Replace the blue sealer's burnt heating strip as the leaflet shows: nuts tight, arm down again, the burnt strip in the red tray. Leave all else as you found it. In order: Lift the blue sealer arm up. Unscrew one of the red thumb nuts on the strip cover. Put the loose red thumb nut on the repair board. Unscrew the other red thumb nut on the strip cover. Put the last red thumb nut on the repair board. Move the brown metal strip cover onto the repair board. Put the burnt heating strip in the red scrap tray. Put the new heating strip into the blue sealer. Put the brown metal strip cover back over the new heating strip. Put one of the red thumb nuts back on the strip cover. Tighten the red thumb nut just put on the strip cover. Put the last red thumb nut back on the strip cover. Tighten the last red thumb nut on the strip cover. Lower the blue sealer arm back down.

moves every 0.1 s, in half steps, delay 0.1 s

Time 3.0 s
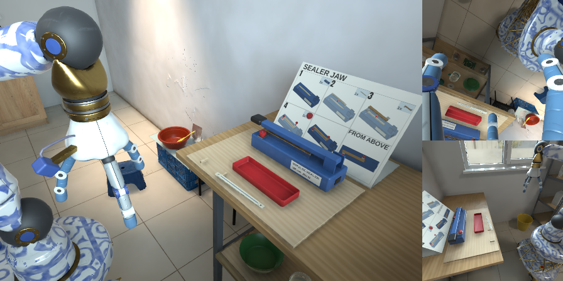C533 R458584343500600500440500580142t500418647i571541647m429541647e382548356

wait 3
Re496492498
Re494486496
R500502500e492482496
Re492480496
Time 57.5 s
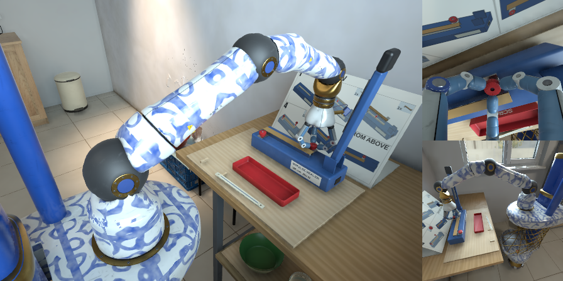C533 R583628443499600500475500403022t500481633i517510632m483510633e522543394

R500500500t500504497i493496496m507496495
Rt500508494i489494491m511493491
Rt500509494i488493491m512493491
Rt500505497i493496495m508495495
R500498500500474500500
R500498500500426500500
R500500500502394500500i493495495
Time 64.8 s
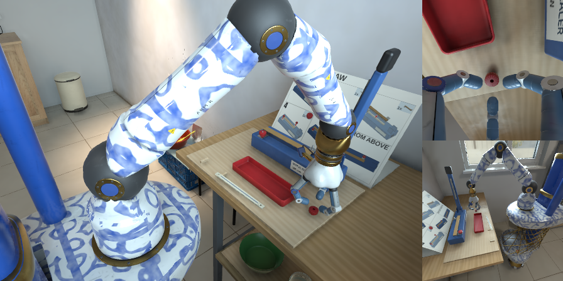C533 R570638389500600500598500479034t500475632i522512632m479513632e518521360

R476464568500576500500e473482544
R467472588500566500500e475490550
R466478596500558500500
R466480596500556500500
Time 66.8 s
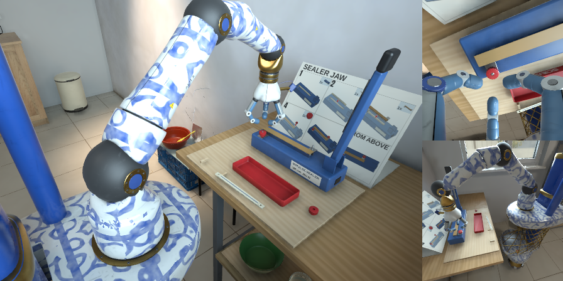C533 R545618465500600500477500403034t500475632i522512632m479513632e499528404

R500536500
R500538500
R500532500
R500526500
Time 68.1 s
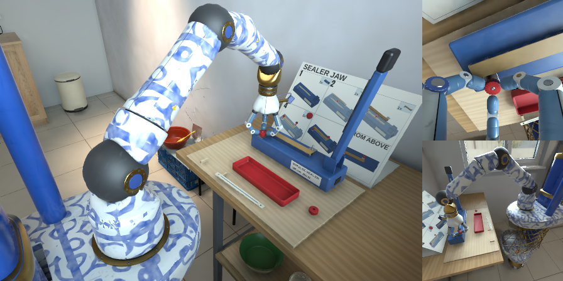C533 R546629465500600500478500403025t500479632i518510632m482510632e501532407

Rm504498500
Rt500503500m500501500
Rt500500499i498499498m503499498
Rt500501499i496498497m505497497
Rm505497497
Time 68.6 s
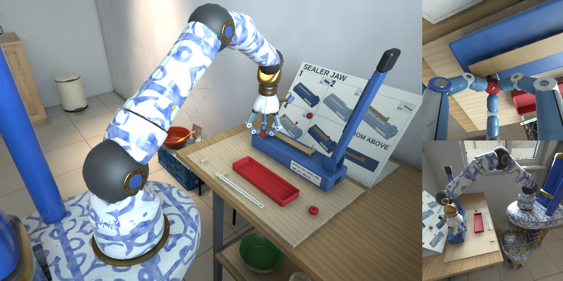C533 R546629465500600500478500403019t500483632i515508632m484509632e501531407

Rt500502499i495497498m506497497
hold
R500500500500492500500
R500500500500452500500t500503499i494497497m506496497
R500502500500408500500t500503498i494497496m507496496
R500502500500386500500t500504498i494496496m508497496
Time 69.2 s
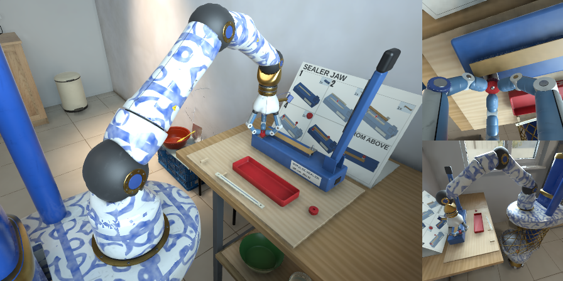C533 R546628465500600500493500400018t500483632i514509632m484508632e502531406

R500502500500382500500i493495495
R500502500502382502500t500505497m509497495e529506478
R500502500500384502500i492494495m510496495
R500502500500382500500t500506497i491494494m511496494
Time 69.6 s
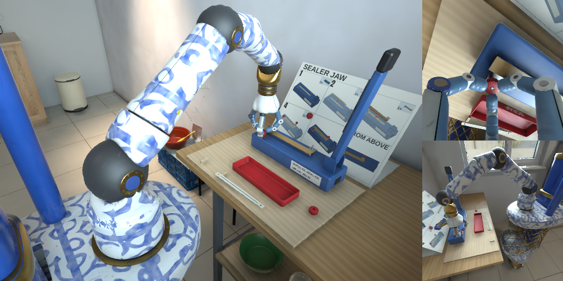C533 R546628465500600500571500430018t500483632i514509632m484508632e506532402

R500502500500382500500
R500502500500384502500t500507496i490493493m512495493
R500502500500384502500t500508495i489493492m513495492e531512480
R500502500502384502500
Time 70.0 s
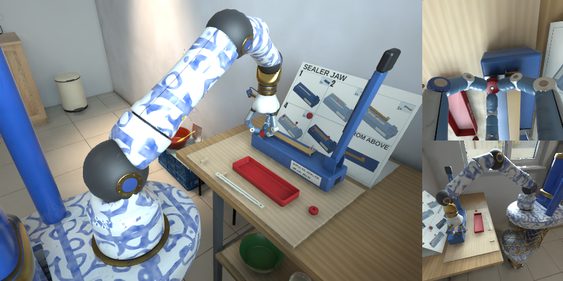C533 R546628465500600500599500511018t500483632i514508632m484508632e511533399

R500502500502382502500t500509494i488492491m514494491
R500502500500382500500
R500502500500382500500
R500502500500384500500
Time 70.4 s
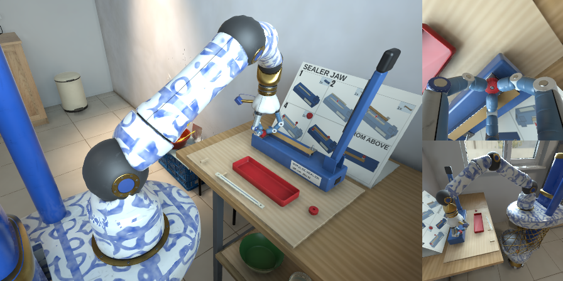C533 R545628465500600500555500584018t500482632i514508632m484508632e516536395

R502502500500384500500e525520484
R502502500500384502500
R502502500500384502500i487491490
R502502500502384500500
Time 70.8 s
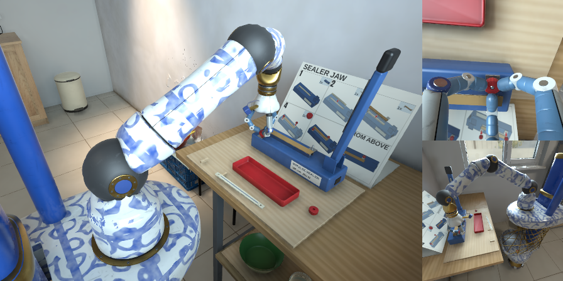C533 R545628465500600500470500595018t500482632i515508632m485508632e521539392

R502502500502382500500
R502502502500382500500
R502502502500384500500e519526491
R502502502500384500500
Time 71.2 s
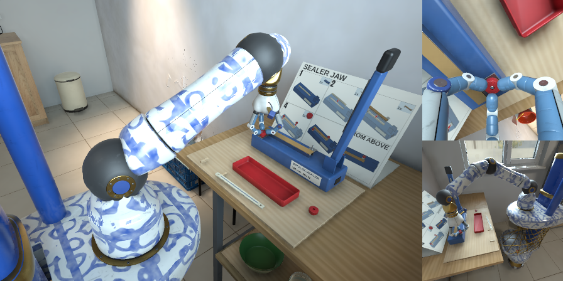C533 R546628465500600500407500538018t500483632i515508632m485508632e524543390

R502502502502390500500
R502502502502432500500
R502502502500476500500
hold
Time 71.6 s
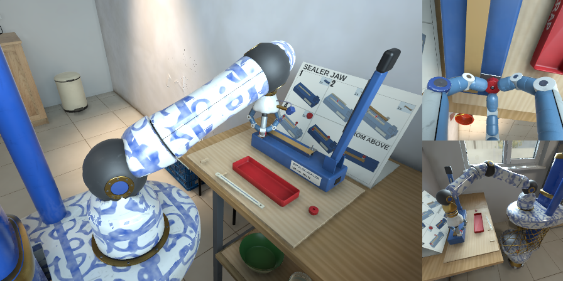C533 R546628465500600500406500467018t500483632i515508633m485508633e527546388

R500502502500500500500
hold
Rt500507496i490493493m511496494
Rt500502499i496497498m504499498
Rt500499500i501500500m499500500
Rt500498500i501501500m499501500
Rt500497500i502501500m498501500
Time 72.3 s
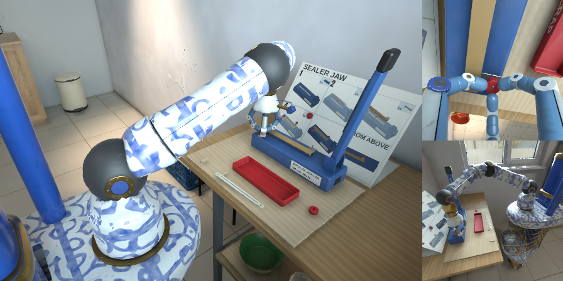C533 R546628465500600500406500465019t500482632i515509633m485508632e527547388

Rt500497500i502501500m497502500
R500500500t500497500i504502501m496502500
hold
hold
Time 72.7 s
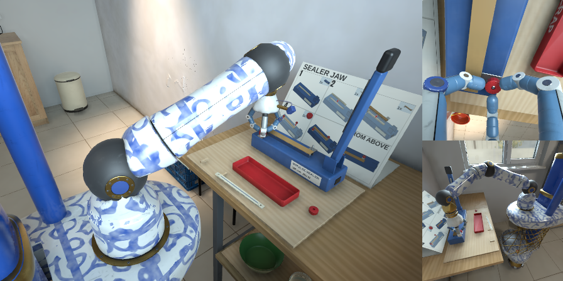C533 R546629465500600500406500465026t500479632i518510633m481510633e527547388

Ri501501500
R500500500500508500500
R500500500500550500500
R500498500500594500500e490486505
R500498498498612500500
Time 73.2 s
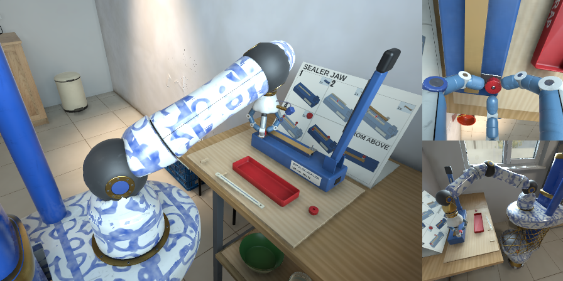C533 R546629465500600500402500480029t500478632i520511633m480511633e527546389

R500500498498616500500
R500498500500616500500
R500498500500616500500e485484509
R500498500498618500500
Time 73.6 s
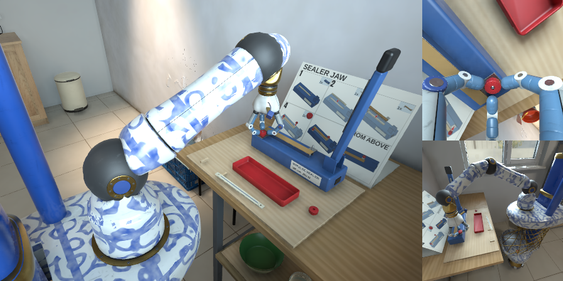C533 R546628465500600500421500562029t500478632i520511633m480511633e523541390

R500498500498618500500
R498498500500618500500
R500500500500616500500e485486511
R500500500500616500500
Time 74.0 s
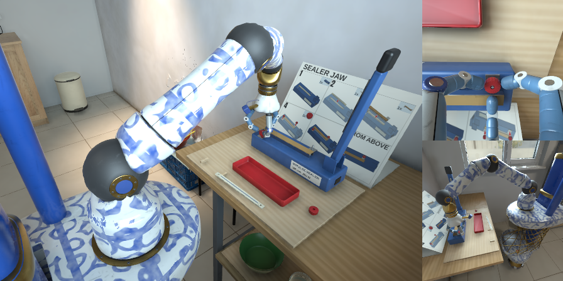C533 R546628465500600500498500600029t500478632i520511633m480511633e519538393

R500500500500616500500
R500498500498616500500
R500500498498618500500
R500500500500618500500e481490511
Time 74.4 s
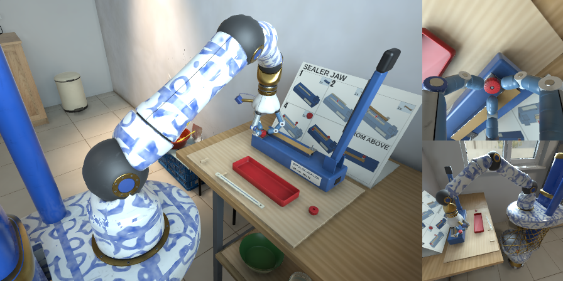C533 R546628465500600500576500565029t500478632i520511633m480511633e515535397

R500500500500616500500
R500500500500616500500
R500500500500616498500
R500500498498616498500
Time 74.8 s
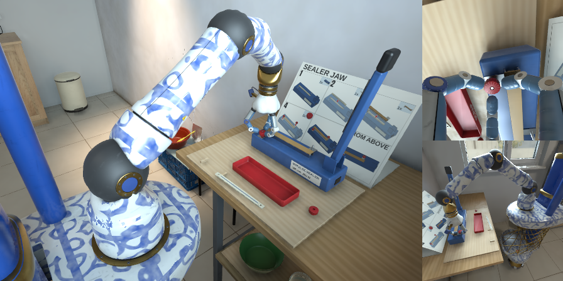C533 R546628465500600500596500472029t500478632i520511633m480511633e508532401

R500500498498616500500e483496513
R500500500500618500500
R500500500500616500500
R500500500500616500500
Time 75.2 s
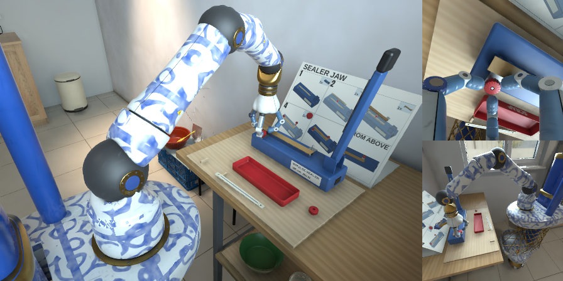C533 R546628465500600500549500413029t500478632i520511633m480511633e505532403

R500500500498608498500
R500500500498568498500
hold
hold
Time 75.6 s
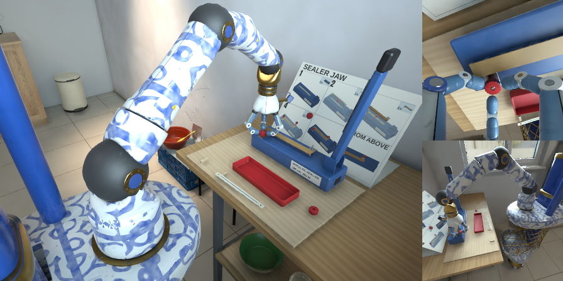C533 R545629465500600500479500402029t500478632i520511633m480511633e501531407

hold
Rt500503501i497498500m503499500
Rt500505501i495497500m505498500
Rt500505500
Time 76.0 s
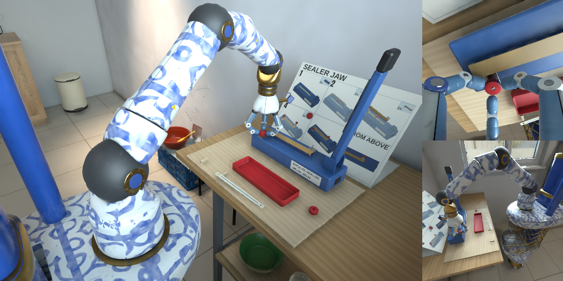C533 R545629465500600500478500402024t500480633i517510633m482510633e501531407

Rt500502500i498499500m502499500
Rt500502498i496498497m504498497
Ri495497497
Rt500503498i495497497m505497497
hold
R500500500500492500500
R500500500500452500500
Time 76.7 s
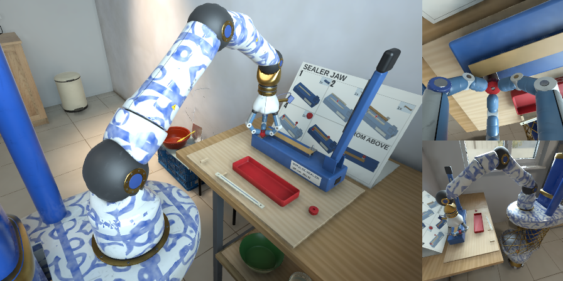C533 R545628465500600500478500402019t500483632i515509632m484509632e501531407

R500500500500408502500
R500502500500388502500e529504478
R500502500502384500500
R500502500502382500500
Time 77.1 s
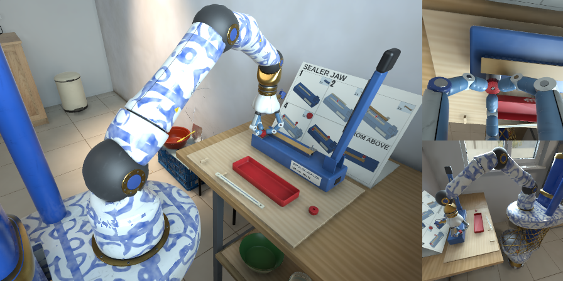C533 R545628465500600499534499406018t500483632i514509632m484508632e504532404

R500502500500384502500
R500502500500384502500
R500502500500382500500
R500502500502382500500
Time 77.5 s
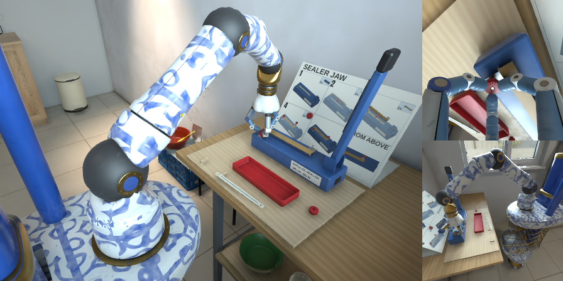C533 R545628465500600500594500467018t500483632i514509632m484508632e509533401

R502502500500382502500e527514480
R502502500500382502500
R502502500500384500500
R500502500502384500500
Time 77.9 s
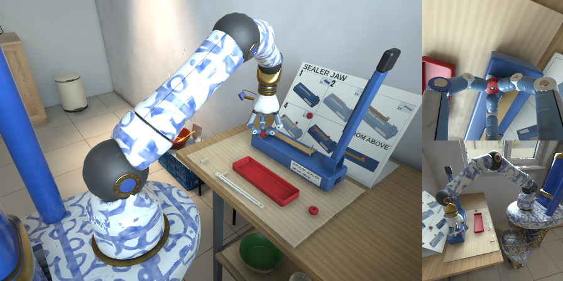C533 R545628465500600500585500552018t500483632i514509632m484508632e514535397

R500502500500384500500e527516482
R502502500500384500500i497497498m505500498
R502502500500382502500
R500502500500382502500
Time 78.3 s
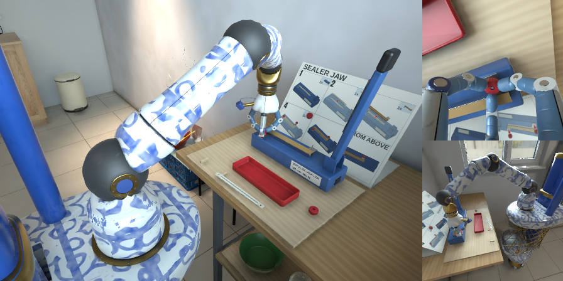C533 R546628465500600500515500599018t500482632i515508632m485508632e519537393

R500502500500384500500i495496497m505499497
R500502500502384500500t500504498i494496496m506498497
R500502500500384500500e521524487
R500502500500382500500t500505497i493495495m507497496
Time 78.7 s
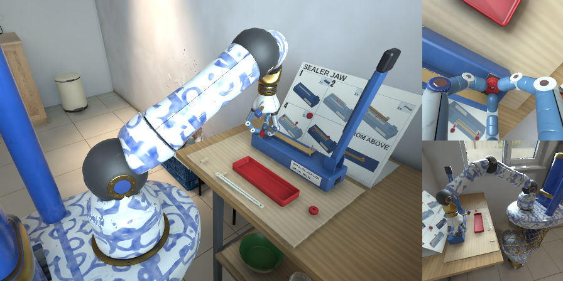C533 R546628465500600500433500574018t500483632i515508632m485508632e523541391

R502502500500382500500
R502502500500382500500t500506497i491494494m509496495
R500500500500390500500
R500500500500434500500t500507496i490493493m510495494
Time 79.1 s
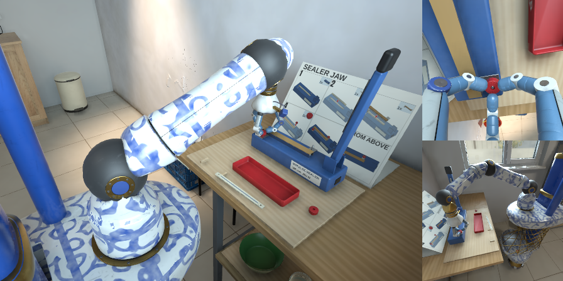C533 R546628465500600500400500494018t500483632i515509632m485509632e526545389

R500502500500476500500i489492492m511495493
hold
Rt500508495i488491491m512494492
Rt500507496i491493493m510495494
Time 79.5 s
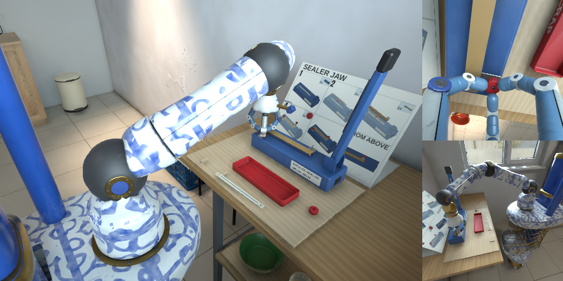C533 R546628465500600500406500465018t500483632i515509632m485509632e527546388

Rt500502499i497498498m503498498
Rt500499500i501500500m499500500
Rt500498500i501501500m499501500
Rt500497500i502501500m498501500
Rt500497500i503502500m497502500
Rt500497500i504502500m496502500
hold
Rt500498500
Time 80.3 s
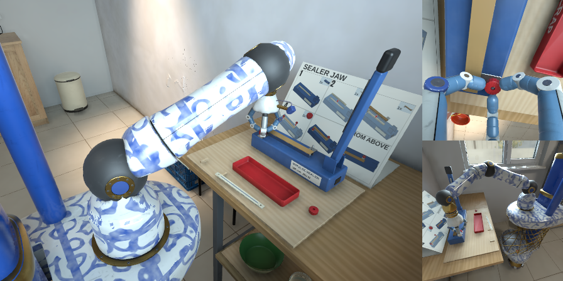C533 R546629465500600500406500465025t500479632i518510632m482510632e527547388

hold
R500498500500508500500
R500498500500550500500e498496500
R500500500500594500500
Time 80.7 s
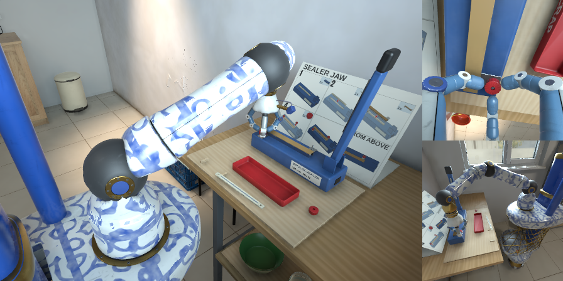C533 R546628465500600500405500467029t500477632i520511632m480511632e527546388

R500500500500612500500
R500498500500616500500
R500498500500616500500
R500498500500618500500e485484509
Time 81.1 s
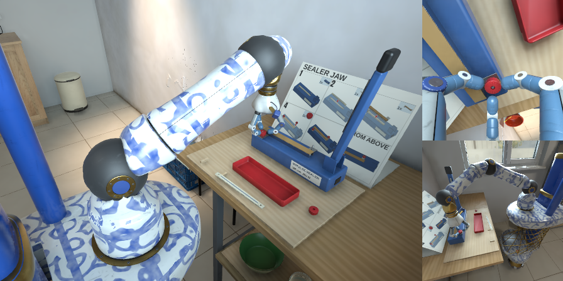C533 R546628465500600500410500543029t500477632i520511632m480511632e524543390

R500498500498616500500
R500500500500616500500
R500500500500618500500
R500498498500618500500
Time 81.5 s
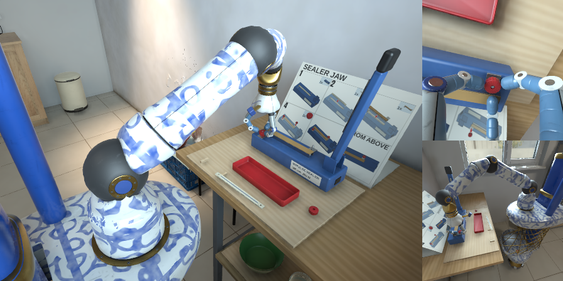C533 R546628465500600500476500597029t500477632i520511632m480511632e520539392

R500498500500616500500e485488511
R500498500500616500500
R500500500500616500500
R500500500500616500500
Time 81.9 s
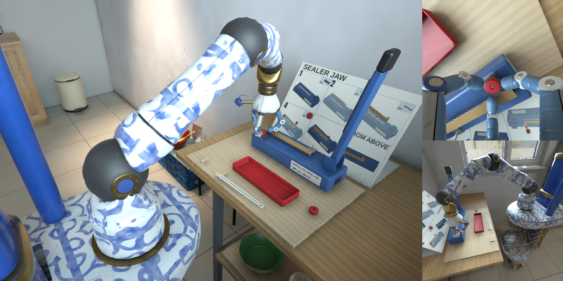C533 R546628465500600500560500580029t500477632i520511632m480511632e516536395

R500500500500616500500
R500500498500616500500
R500500500500616500500e481494513
R500500500498616500500
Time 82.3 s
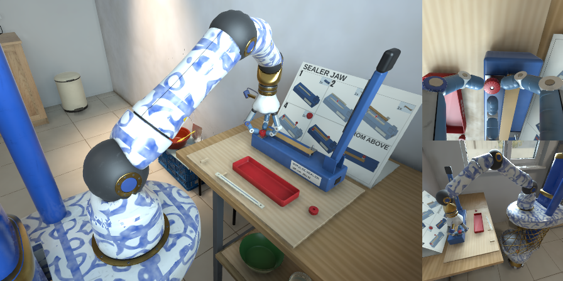C533 R546628465500600500600500505029t500477632i520511632m480511632e511533399

R500502500498616500500
R500500500500618500500
R500500500500616498500
R500500500500616498500e481494515
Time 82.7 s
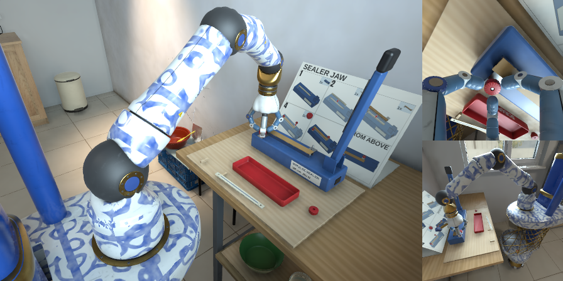C533 R546628465499600500567500426029t500477632i520511632m480511632e506532402

R498500500500618500500
R500500498500610500500
R500500500498566500500
R500500500498524500500
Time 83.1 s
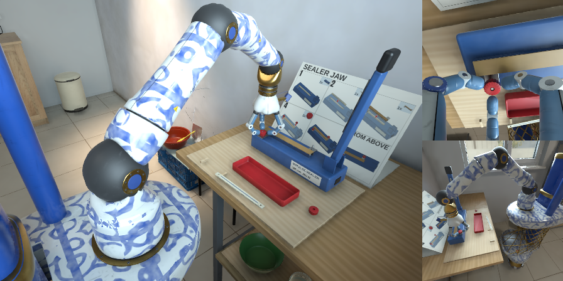C533 R546629465500600500488500401029t500477632i520511632m480511632e502531406

hold
hold
Rt500503500i498499500m502499500
Rt500506500i496498500m504498500
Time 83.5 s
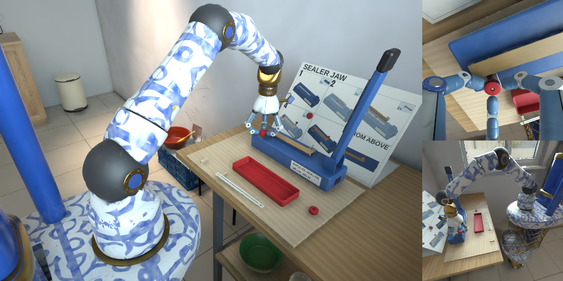C533 R546629465500600500477499403029t500477632i520511632m480511632e501532407

hold
Rt500504500i496498500m504498500
Rt500499499i499499499m501500499
Rt500502498i496497497m504497497
Rt500504497i494497496m506496496
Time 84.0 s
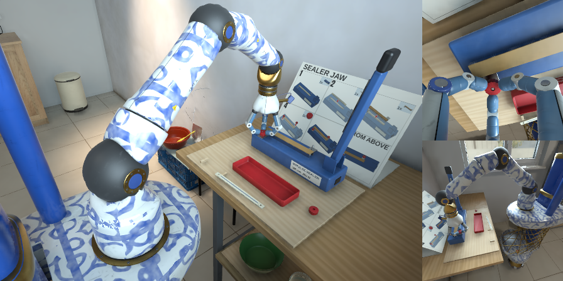C533 R546629465500600499478499403019t500482632i515508631m484509631e501532407

Rt500502499i497499498m503498498
Ri498499499
hold
R500500500500492500500
R500500500502452500500
R500500500502408500500
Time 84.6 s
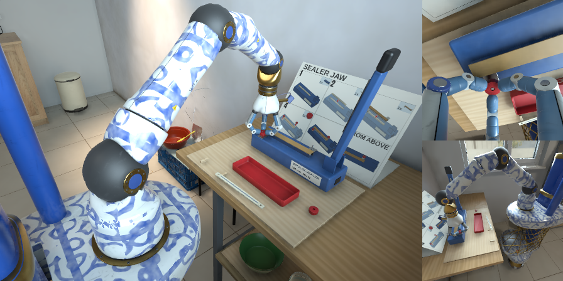C533 R546629465500600500485500401019t500482632i515509631m484509631e501532406

R500500500500388500500
R500502500500382500500m503499499
R500500500500382500500e529506478
R500500500500384502500
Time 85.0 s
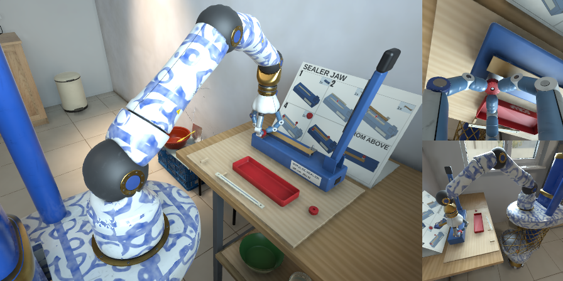C533 R546628465500600500563500423019t500482631i515509631m484508631e505532403

R500502500500384502500
R500502500502382502500
R500502500502384502500i499498499
R502502500500384500500
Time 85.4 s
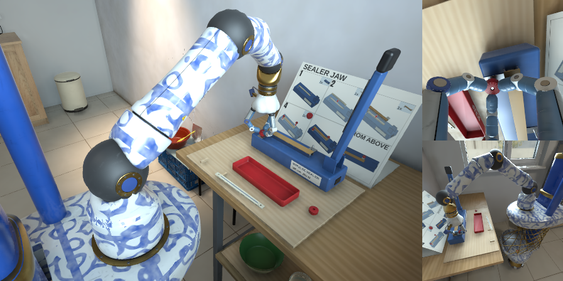C533 R545628465500600500600500500019t500482631i515509631m484508631e511533399

R500500500500384500500
R500500500500382502500
R500502500502382502500t500503499i498498499m504499498e527516480
R500502500502384500500
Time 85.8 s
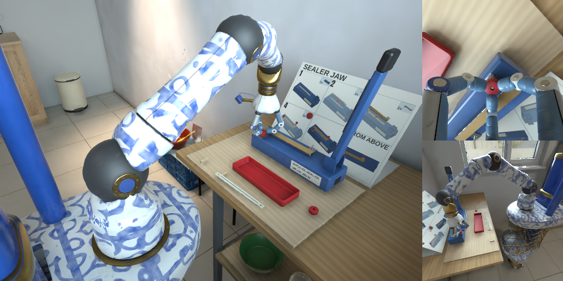C533 R546628465500600500564500577019t500482631i515508631m484508631e515535396

R500502500500384500500
R500502500500384500500i497498499
R500500500500384500500e525520484
R500502500500382500500
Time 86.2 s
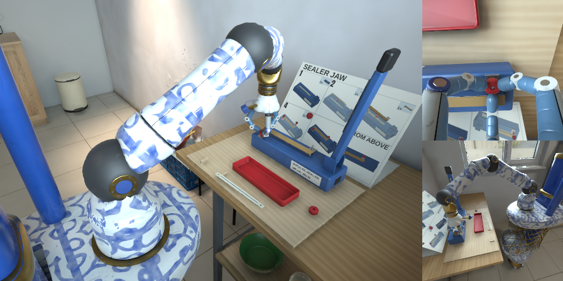C533 R546628465500600500481500598019t500482632i515508632m485508631e519538393

R500502500500384500500
R500502500500384500500i496497498m504497498
R500502500500384502500
R500502500500384500500t500504498i495496497m505497497
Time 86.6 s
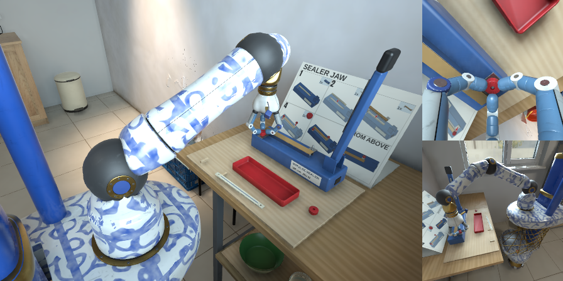C533 R546628465500600500412500548018t500483632i515508632m485509632e524542390

R500502500502384500500i494496496m506496496e519522489
R502502500502390500500
R502502500500430500500t500506497i492495495m507495495
hold
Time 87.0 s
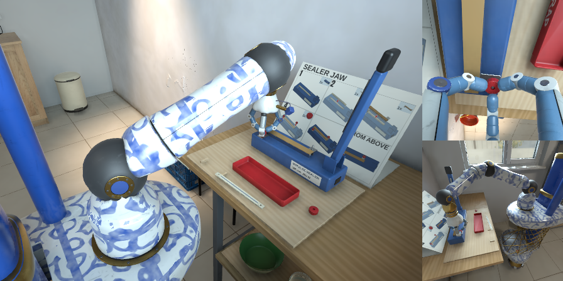C533 R546628465500600500405500469018t500483632i515508632m485509632e528546388

Rt500506496i491494494m509494494
Rt500507496i490494493m509494493
Rt500505497i492495495m507495495
Rt500502499i497498498m503498498
Rt500499500i501500500m499500500
Rt500498500i501501500m499501500
Rt500497500i502501500m498501500
R500500500t500497500i503502500m497501500
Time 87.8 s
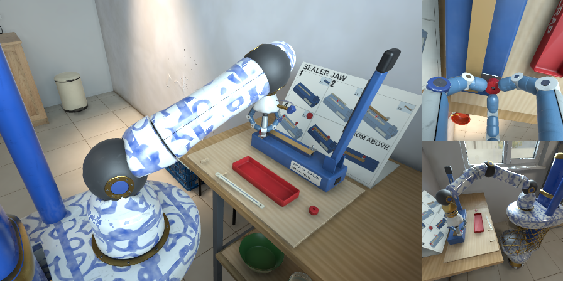C533 R546628465500600500406500465020t500482632i516509632m484509631e528547388

Rt500497500m497501500
hold
R498500500500508500500i501501501m499501501
R500500500500548500500t500499501m499501501
